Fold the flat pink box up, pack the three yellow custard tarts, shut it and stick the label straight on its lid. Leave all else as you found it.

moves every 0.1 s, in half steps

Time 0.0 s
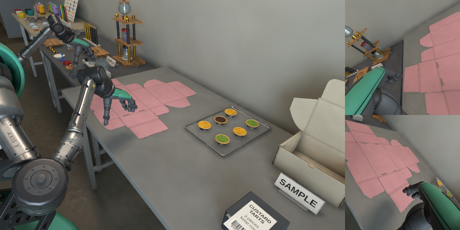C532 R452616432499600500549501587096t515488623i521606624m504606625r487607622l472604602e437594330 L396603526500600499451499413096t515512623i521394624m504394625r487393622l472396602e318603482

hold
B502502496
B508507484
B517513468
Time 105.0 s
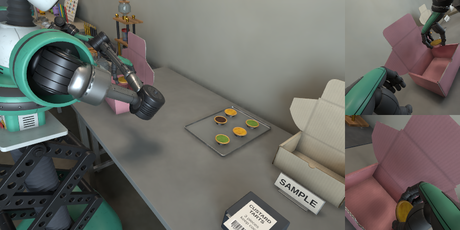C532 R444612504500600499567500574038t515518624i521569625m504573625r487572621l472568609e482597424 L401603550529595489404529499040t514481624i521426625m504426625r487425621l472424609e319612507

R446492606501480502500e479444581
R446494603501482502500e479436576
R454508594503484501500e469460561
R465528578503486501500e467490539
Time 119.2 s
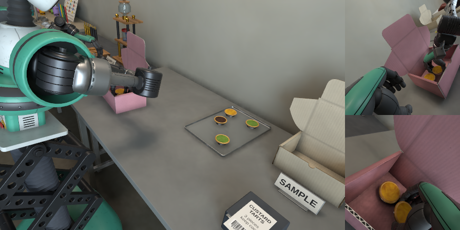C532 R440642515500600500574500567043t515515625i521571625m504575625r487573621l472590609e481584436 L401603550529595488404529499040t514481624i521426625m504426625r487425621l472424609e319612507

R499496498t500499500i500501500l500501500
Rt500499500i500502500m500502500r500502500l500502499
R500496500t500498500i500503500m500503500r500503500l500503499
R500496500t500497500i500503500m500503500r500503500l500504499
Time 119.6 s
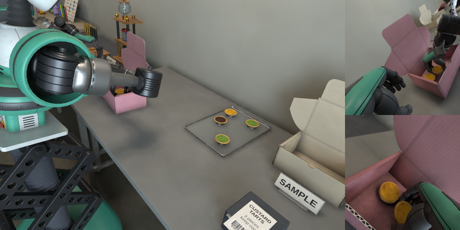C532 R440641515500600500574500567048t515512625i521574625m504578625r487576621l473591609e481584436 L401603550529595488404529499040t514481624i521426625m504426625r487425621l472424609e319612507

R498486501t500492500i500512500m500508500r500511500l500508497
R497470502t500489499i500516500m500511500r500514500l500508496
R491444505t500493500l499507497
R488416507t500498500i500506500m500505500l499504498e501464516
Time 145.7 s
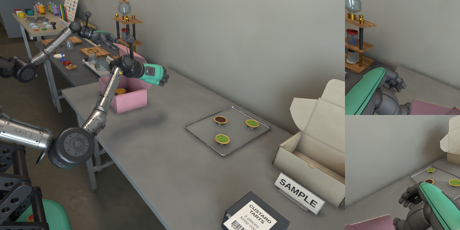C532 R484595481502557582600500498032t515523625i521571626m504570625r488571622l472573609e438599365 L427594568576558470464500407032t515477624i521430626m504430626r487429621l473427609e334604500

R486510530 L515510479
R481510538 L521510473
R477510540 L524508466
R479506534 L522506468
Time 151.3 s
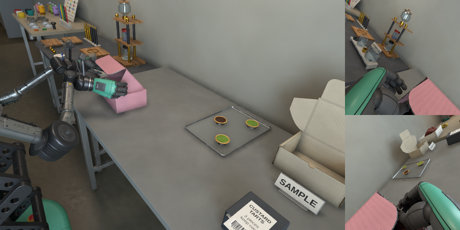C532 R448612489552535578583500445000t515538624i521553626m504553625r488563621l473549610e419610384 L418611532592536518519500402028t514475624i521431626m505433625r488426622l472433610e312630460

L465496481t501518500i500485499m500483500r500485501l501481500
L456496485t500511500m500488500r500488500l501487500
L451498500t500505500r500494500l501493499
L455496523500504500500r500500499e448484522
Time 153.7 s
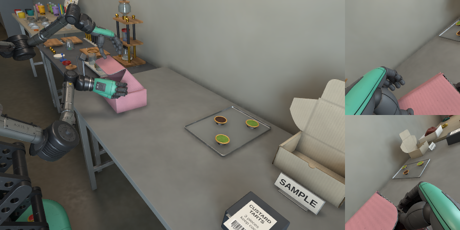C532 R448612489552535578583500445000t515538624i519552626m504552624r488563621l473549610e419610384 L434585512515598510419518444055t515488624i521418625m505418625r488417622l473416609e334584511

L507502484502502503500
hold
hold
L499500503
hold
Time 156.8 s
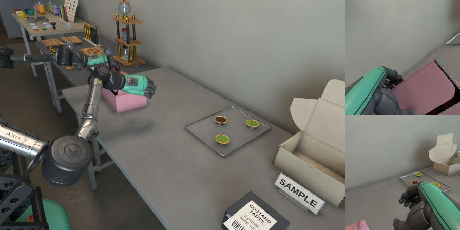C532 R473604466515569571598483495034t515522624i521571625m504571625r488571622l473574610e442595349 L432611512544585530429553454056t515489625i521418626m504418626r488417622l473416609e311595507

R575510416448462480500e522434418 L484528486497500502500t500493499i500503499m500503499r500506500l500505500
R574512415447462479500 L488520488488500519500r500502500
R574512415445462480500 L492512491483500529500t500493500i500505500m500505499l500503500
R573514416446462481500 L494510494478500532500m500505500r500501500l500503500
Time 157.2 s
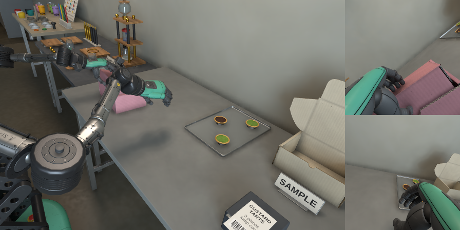C532 R490608446511591541591474533034t515522624i521571625m504571625r488571622l473574610e446582335 L429615509534591523424541450049t515483624i521420625m504419625r488420622l473422609e311594508

R571512417449464482500 L495512496478500532500t500499500i500503500
R566514413452466480500 L496516498481500530500t500501500i500501500m500503500
R554510404465474481500 L495524496486500523500t500506500i500497500m500499500r500497500l500493500
R539506396479484485500e480470430 L496524498489500516500
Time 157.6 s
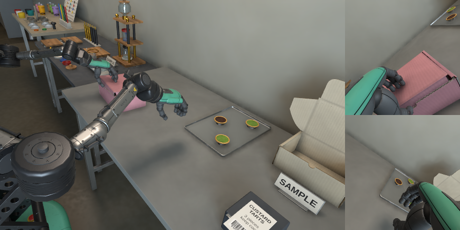C532 R503611426517597517578476558034t515522624i521571625m504571625r488572622l473574610e445575326 L428619508517598511418520446051t515485624i521420625m504418625r488420622l472419610e318593508

R528502389491494489500e469470416 L496524498493500511500m500499500
R520498384499498491500e456472410 L499520498495500508500
R517498382505500492500e447472410 L500510500
R517498382506502491500e443462415 L500492500m500502500
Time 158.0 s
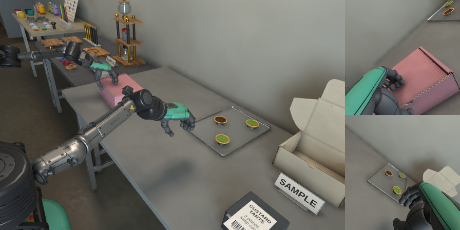C532 R508611403523596517576471559034t515522624i521571625m504571625r488572622l473574610e437569308 L428622508512599508417515446055t515488624i521418625m504416625r488418622l472416609e319594508

R517500382506502491500 L498472501
R518500384505502492500 L500452500
R517500382506500494500 L500450500500500500500
R517498382506500494500 L500462500
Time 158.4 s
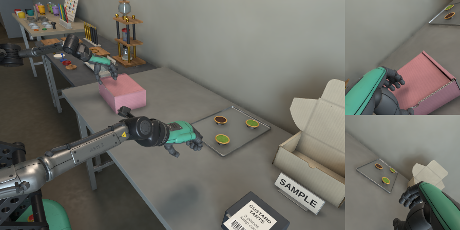C532 R511611382527594521575466557034t515522624i521571625m504571625r488572622l473574610e425561294 L428615507512599508417515446055t515488624i521418625m504418625r488418622l472416609e320592509

R517498382505502492500 L498480501
R516500385505502492500
R515500395505500492500
R515500402506502494500e464492480 L501500502
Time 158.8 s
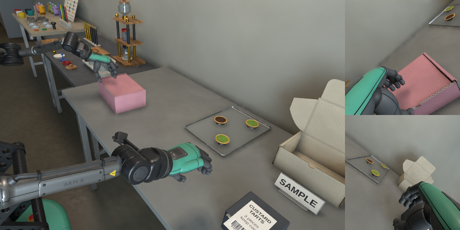C532 R515611357533591524573459555034t515522624i521571625m504571625r488572622l473574610e415553287 L427612507512599508417514446055t515488624i521418625m504418625r488418622l472416609e321592509

R514500419504502495500e468510482
R509498438504500495500
R505500462
hold
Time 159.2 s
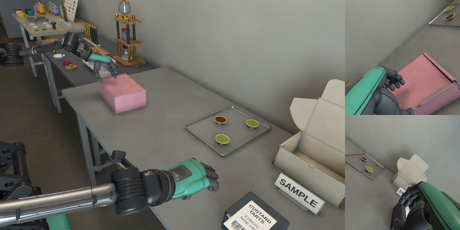C532 R517611346535590526572456553034t515522624i521571625m504571625r488571622l473574610e410555285 L428612508512599508417514446055t515488624i521418625m504418625r488418622l472416609e321592510

hold
hold
hold
R500500500
Re499510498
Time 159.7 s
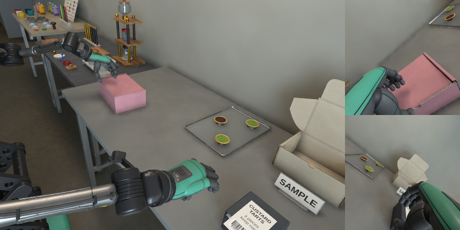C532 R517611346535590526572456553034t515522624i521571625m504571625r488572622l473574610e410555285 L428613508512599508417514446055t515488624i521418625m504418625r488418622l472416609e321592510

R499500498
Re495520496
Re492522495
Re495526496
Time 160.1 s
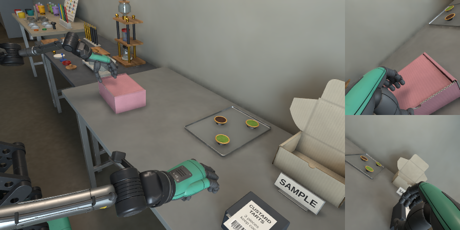C532 R516611346535590526572456553034t515522624i521571625m504571625r488572622l473574610e409559284 L428613508512599508417514446055t515488624i521418625m504418625r488418622l472416609e321592509

Re495524496
Re494528499 Le501496502
R500500500e494530501
R500498500e497530502
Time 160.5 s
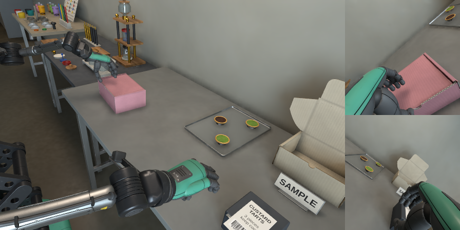C532 R517611346535590526572456554034t515522624i521571625m504571625r488572622l473574610e408564284 L428612508512599508417515446055t515488624i521418625m504418625r488418622l472416609e321591510

Re494530501
Re495536503
Re492534502
Re494540506
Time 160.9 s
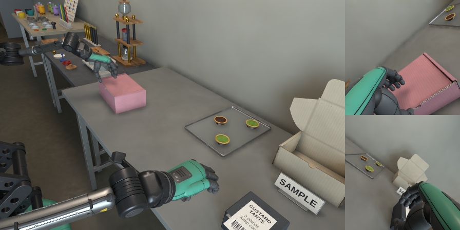C532 R517611346535590526572456554034t515522624i521571625m504571625r488572622l473574610e407571284 L428613508512599508417514446055t515488624i521418625m504418625r488418622l472416609e321591510

Re495542508
R499500498e495548510
R499502498501502502500e492556514
Re493560519
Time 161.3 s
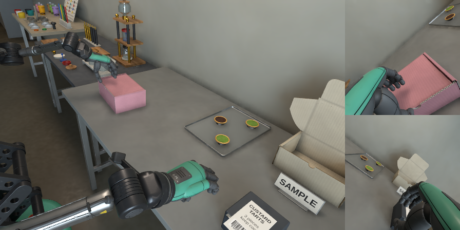C532 R517611345535590526573456553034t515522624i521571625m504571625r488572622l473574610e405581286 L428613508512599508417514446055t515488624i521418625m504418625r488418622l472416609e321591510

Re496562524
R497502499e497566530
Re499566536
R500500500
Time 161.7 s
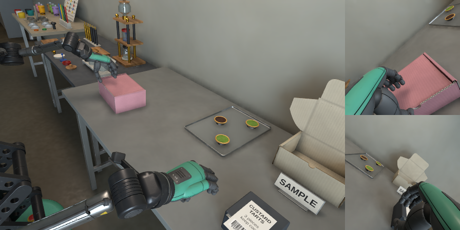C532 R516611346535590526573456553034t515522624i521571625m504571625r488572622l473574610e405594292 L428612508512599508417514446055t515488624i521418625m504418625r488418622l472416609e321591510

Re501518513
hold
hold
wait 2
R500498496
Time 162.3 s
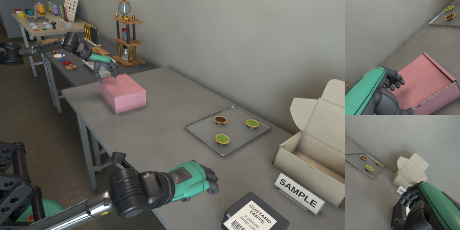C532 R517611346535590526573456553034t515522624i521571625m504571625r488572622l473574610e405596294 L428613508512599508417514446055t515488624i521418625m504418625r488418622l472416609e321591510

R501496490497500499500
R500494481493500497500
R500492474491502496500e495486489
R501490467488502496500e495480484
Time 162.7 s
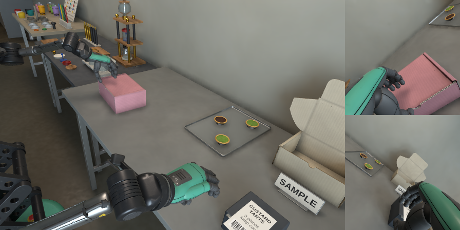C532 R517610342537590522572457554034t515522624i521571625m504571625r488572622l473574610e404595293 L428613508512599508417514446055t515488624i521418625m504418625r488418622l472416609e321591510

R502486461485502495500e497476483
R503482456483502496500e497474483
R504478453481502495500e496468482
R505472450477502493500e497464480
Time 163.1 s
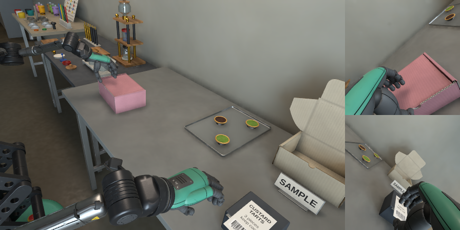C532 R518607333540591512572461558034t515522624i521571625m504571625r488572622l473574610e403590289 L428613508512599508417514446055t515488624i521418625m504418625r488418622l472416609e321591510

R505466450474500492500e497460480
R507460454473498491500e498458482
R507456458471498492500e501452483
R509452464469496491500e505450485
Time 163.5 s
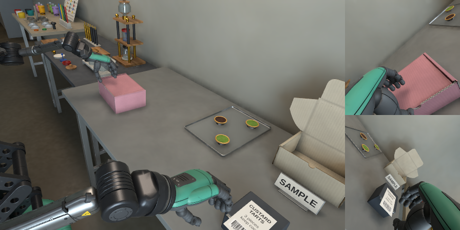C532 R519600324545589498569467564034t515522624i521571625m504571625r488572622l473574610e403581285 L428612508512599508417514446055t515488624i521418625m504418625r488418622l472416609e321591510

R509448473466494490500e509448488
R514442484466492490500e514446492
R517442497466490490500e518446496
R518440510468486489500e521446499
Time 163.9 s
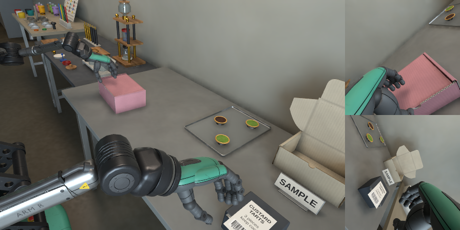C532 R522588319552583478563480575034t515522624i521571625m504571625r488572622l473574610e406570284 L428612508512599508417514446055t515488624i521418625m504418625r488418622l472416609e321591510

R517446525466484490500e525450503
R519448538466480490500e533454508
R521456553469478491500e535460516 Le498500501
R521460565470476490500e540466520
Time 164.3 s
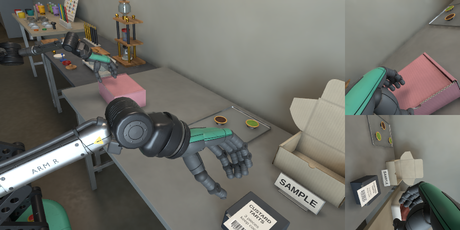C532 R526577325561573468552495585034t515522624i521571625m504571625r488571622l473574610e412561285 L428613508512599508417514446055t515488624i521418625m504418625r488418622l472416609e321591510

R518472578471474492500e542472523 Le500496500
R516480587474474492500e546480528
R514496595478472495500
R511502599481470495500
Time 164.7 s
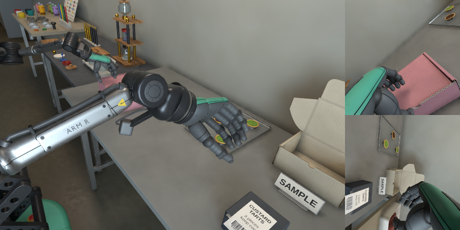C532 R530573342570563468535509593034t515522624i521571625m504571625r488572622l473574610e421557291 L427613508512599508417514446055t515488624i521418625m504418625r488418622l472416609e321591510

R506514602485470498500e541500533
R499524602491472501500e543520535 Le500504500
R493530600499474503500e539534537
R489538608508472505500e536546536
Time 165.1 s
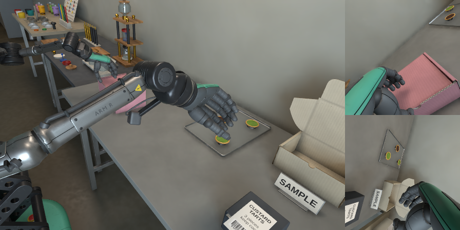C532 R531575360576560476519516597034t515522624i521571625m504571625r488571622l473574610e428558297 L428612508512599508417514446055t515488624i521418625m504418625r488418622l472416609e321591510

R482550616517472508500e536558539
R480544601528478511500e521564530
R482528577536486513500e509558523
R479528562541490517500e503560520
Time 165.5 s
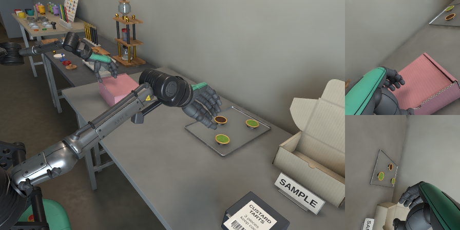C532 R527585382573568499502500600034t515522624i521571625m504571625r488571622l473574610e433570304 L428613508512599508417514446055t515488624i521418625m504418625r488418622l472416609e321591510

R481524545544496518500e495562515
R485524528545500519500e487564510
R489524509543506520500e480564505
R496524490542510519500e472562501
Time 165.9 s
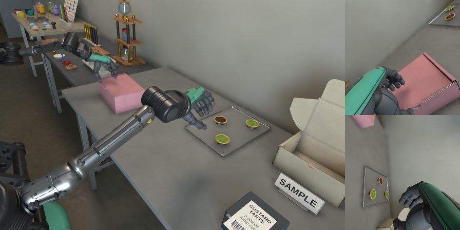C532 R523590390563574521504470595034t515522624i521571625m504571625r488571622l473574610e431582306 L428613508512599508417514446055t515488624i521418625m504418625r488418622l472416609e321591510

R498528471542514519500e466560498
R502528454539516518500e459556495
R505530439537520517500e455550492
R504532427534522517500
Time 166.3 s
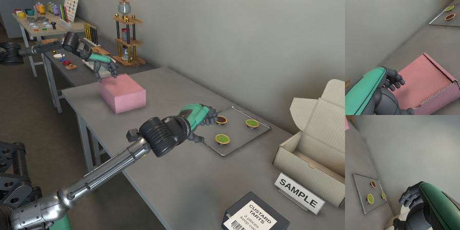C532 R523596382557574535519446582034t515522624i521571625m504571625r488571622l473574610e423594305 L428612508512599508417514446055t515488624i521418625m504418625r488418622l472416609e321591510

R504534415531524516500
R504534406527524514500
R500532401523526511500e447528483
R497532399521526511500e445520480
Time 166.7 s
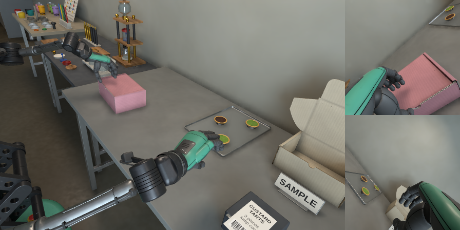C532 R524603364556572541538434564034t515522624i521571625m504571625r488571622l473574610e412602302 L428613508512599508417514446055t515488624i521418625m504418625r488418622l472416609e321591510

R494528398518526510500e448514480
R492524399515524509500e450512484
R490522403511524507500e453508484
R487520410510522505500e456504485
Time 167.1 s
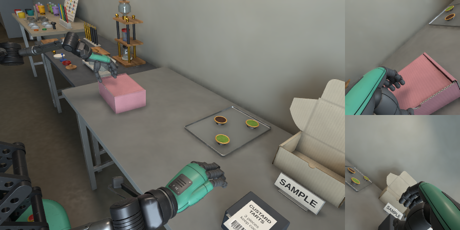C532 R522608343559571539553430548034t515522624i521571625m504571625r488571622l473574610e402605299 L428613508512599508417514446055t515488624i521418625m504418625r488418622l472416609e321591510

R485516415508520505500e458502486
R485514422507518503500e465500489
R487510433505516504500e470500490
R488506446504514502500e476498491
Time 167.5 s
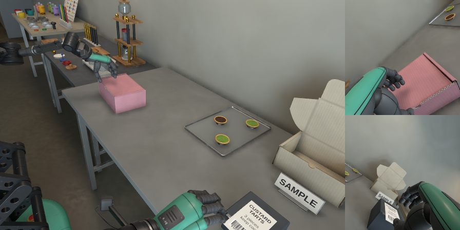C532 R519611327562571535560429537034t515522624i521571625m504571625r488571622l473574610e394605296 L428612508512599508417514446055t515488624i521418625m504418625r488418622l472416609e321591510

R488506458503510501500e480500494
R491504470503506501500
R496502482501504502500
hold
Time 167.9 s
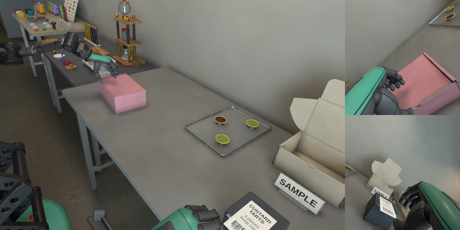C532 R518612320563571533563429532034t515522624i521571625m504571625r488571622l473574610e391605296 L428613508512599508417514446055t515488624i521418625m504418625r488418622l472416609e321591510

hold
R500498500
hold
hold
R509510499502498496500t500504500i500497500m500497500r500497500l500497500
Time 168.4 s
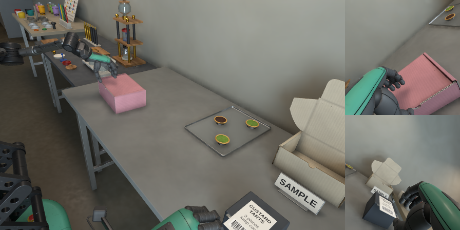C532 R518612320563571533563429532034t515522624i521571625m504571625r488571622l473574610e391605295 L428613508512599508417514446055t515488624i521418625m504418625r488418622l472416609e321591510

R522524501505494490500t500503500i500499500m500499500
R539546502511488484500t500501500m500499500l500500499
R551560504515484479500t500501500i501500500l500499500
R559566508516482476500t501507499i500496500m500498500l500499500
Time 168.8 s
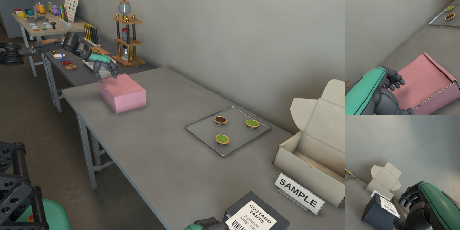C532 R525619321566562542553421532030t515524624i521570625m504570625r488569622l473572609e401613307 L427613508512599508417514446055t515488624i521418625m504418625r488418622l472416609e321591510

R558562511513484476500t500500501i500501500m501500500
R555548518511488479500t500505499i500497500m500498500
R552532524508492486500t499498500i500500501m500499500
R545516527505494492500t500499500i500499500
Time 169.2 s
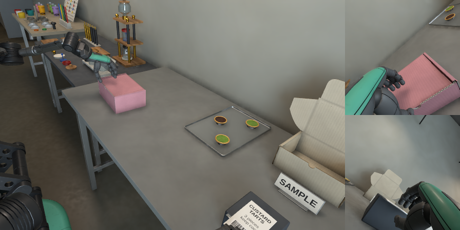C532 R538629326570547554537412529025t515528624i521568626m504568625r488569622l473570609e421609319 L428613508512599508417514446055t515488624i521418625m504418625r488418622l472416609e321591510

R535506526
R524502520
R515500512
R508500505
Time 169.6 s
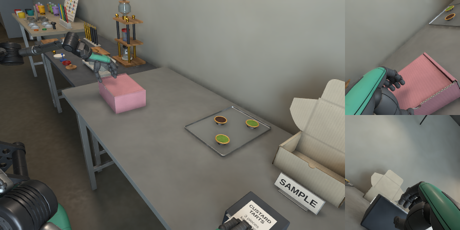C532 R542629330570546555536411529026t515526624i521568625m504568625r488569622l473570609e429603322 L428613508512599508417514446055t515488624i521418625m504418625r488418622l472416609e321591510

hold
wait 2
R500500500t500503500i500497500m500497500r500496500l500496500
Rt500504500i500496500m500496500r500495500l500495500
Ri500496500m500496500r500495500l500495500
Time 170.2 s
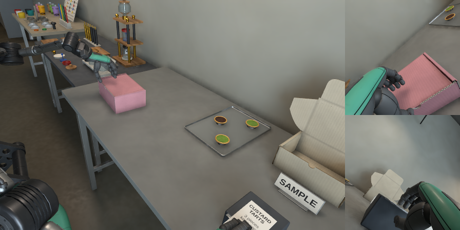C532 R543629330570547555536412529023t515528624i521566625m504566625r488566622l473568609e430602322 L428613508512599508417514446055t515488624i521418625m504418625r488418622l472416609e321591510

Rt500504500i500496500m500496500r500495500l500494500
Ri500496500m500496500r500495500l500495500
Rt500503500i500496500m500496500r500495500l500494500
Rt500503500i500501500m500501500r500495500l500494500
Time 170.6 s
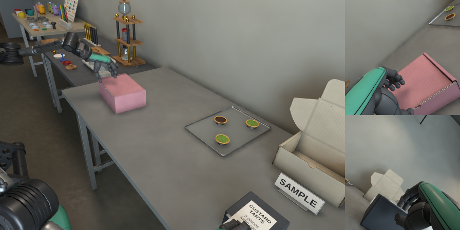C532 R543629330570547555536411529014t515532624i521561625m504561625r488559622l472561609e430602322 L428613508512599508417514446055t515488624i521418625m504418625r488418622l472416609e321591510

Rt500504500i500501500m500501500r500495500l500494500
Rt500504500r500500499l500494500
Rt500504500r500500499
Rt500504500
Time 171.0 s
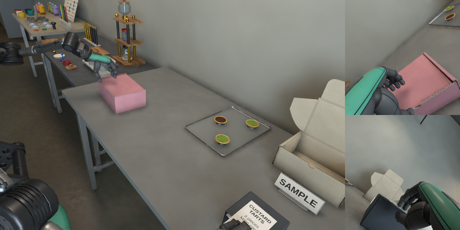C532 R543629330570547554536412529010t515537624i521562625m504562625r488559622l472553610e430602322 L428613508512599508417514446055t515488624i521418625m504418625r488418622l472416609e321591510

Rt500504500
Rt499504500
Rt499504500
Rt500501499i500498499m500499499l500506500
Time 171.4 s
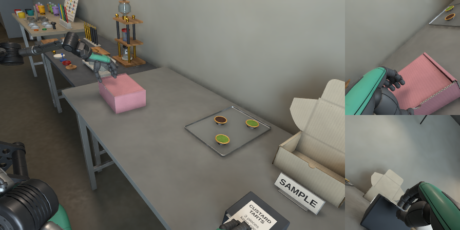C532 R543629330570547555536412529006t515542624i521562626m504562625r488559622l472552610e430602322 L428613508512599508417514446055t515488624i521418625m504418625r488418622l472416609e321591510

Rt501504498i500496499m500498499
Ri500496499
Rt500504499i500496499m500498500l500501500
Ri500496499m500498500
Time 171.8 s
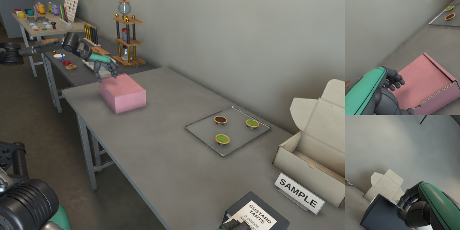C532 R543629330570547555536411529002t516544623i521561625m504561625r488559622l472558610e430602322 L428613508512599508417514446055t515488624i521418625m504418625r488418622l472416609e321591510

Rt500504499
R500498500t501505498i500495499m500497499r500498499
R499494498t501506498i499494499
R497486499t501507497i499494498m500497499
